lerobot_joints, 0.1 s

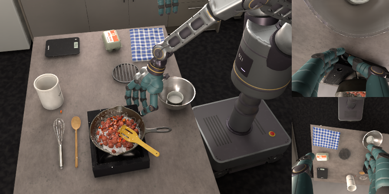R joints -7 15 2 98 -22 71 -74, 620 -225 453, 0 0 -100, 0 100 0, 202, tips 0 -119 232, 37 116 235, 0 116 235, -37 116 235. L joints -5 52 -2 93 -58 26 -19, 841 151 82, 34 6 -94, -32 95 -5, 35, tips 0 43 230, 37 5 230, 0 -19 234, -37 -40 235. Torso joints 233. Camera 1090 1095 1296, -19 -62 -76, -96 28 1
{"right_j1.pos": -7.0, "right_j2.pos": 15.3, "right_j3.pos": 1.8, "right_j4.pos": 97.7, "right_j5.pos": -21.6, "right_j6.pos": 71.4, "right_j7.pos": -73.5, "right_grip.pos": 100, "right_thumb_x.pos": 0.0, "right_thumb_y.pos": -119.1, "right_thumb_z.pos": 232.1, "right_index_x.pos": 36.8, "right_index_y.pos": 116.4, "right_index_z.pos": 234.7, "right_middle_x.pos": 0.0, "right_middle_y.pos": 116.4, "right_middle_z.pos": 234.7, "right_ring_x.pos": -36.8, "right_ring_y.pos": 116.4, "right_ring_z.pos": 234.7, "left_j1.pos": -5.0, "left_j2.pos": 52.3, "left_j3.pos": -2.4, "left_j4.pos": 93.4, "left_j5.pos": -58.0, "left_j6.pos": 25.8, "left_j7.pos": -19.2, "left_grip.pos": 17, "left_thumb_x.pos": 0.0, "left_thumb_y.pos": 43.5, "left_thumb_z.pos": 230.0, "left_index_x.pos": 36.8, "left_index_y.pos": 5.2, "left_index_z.pos": 229.6, "left_middle_x.pos": 0.0, "left_middle_y.pos": -19.4, "left_middle_z.pos": 234.0, "left_ring_x.pos": -36.8, "left_ring_y.pos": -40.0, "left_ring_z.pos": 234.5, "t1.pos": 233.2}

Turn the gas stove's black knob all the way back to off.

{"right_j1.pos": -7.0, "right_j2.pos": 15.2, "right_j3.pos": 1.8, "right_j4.pos": 97.7, "right_j5.pos": -21.5, "right_j6.pos": 71.4, "right_j7.pos": -73.6, "right_grip.pos": 100, "right_thumb_x.pos": 0.0, "right_thumb_y.pos": -119.0, "right_thumb_z.pos": 232.1, "right_index_x.pos": 36.8, "right_index_y.pos": 116.3, "right_index_z.pos": 234.7, "right_middle_x.pos": 0.0, "right_middle_y.pos": 116.3, "right_middle_z.pos": 234.7, "right_ring_x.pos": -36.8, "right_ring_y.pos": 116.3, "right_ring_z.pos": 234.7, "left_j1.pos": -5.0, "left_j2.pos": 52.3, "left_j3.pos": -2.3, "left_j4.pos": 93.3, "left_j5.pos": -57.9, "left_j6.pos": 26.0, "left_j7.pos": -19.4, "left_grip.pos": 9, "left_thumb_x.pos": 0.0, "left_thumb_y.pos": 26.5, "left_thumb_z.pos": 226.0, "left_index_x.pos": 36.9, "left_index_y.pos": 5.4, "left_index_z.pos": 229.6, "left_middle_x.pos": 0.0, "left_middle_y.pos": -8.1, "left_middle_z.pos": 230.0, "left_ring_x.pos": -36.9, "left_ring_y.pos": -27.5, "left_ring_z.pos": 231.5, "t1.pos": 233.2}
